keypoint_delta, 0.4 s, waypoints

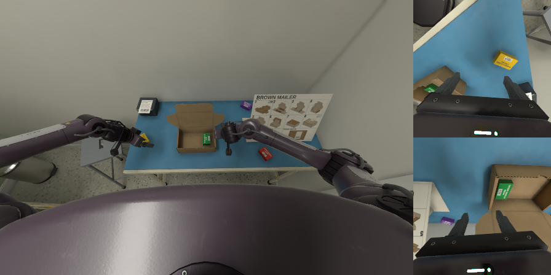R 85 644 381, -6 85 52, -99 2 -15, 64. L -338 663 342, 16 94 30, -84 -3 55, 102. Base. Camera 797, 0 88 48, 100 0 0

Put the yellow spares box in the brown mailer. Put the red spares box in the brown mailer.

R617505487499506496489511472 L430524568527512490477505434 B500500500
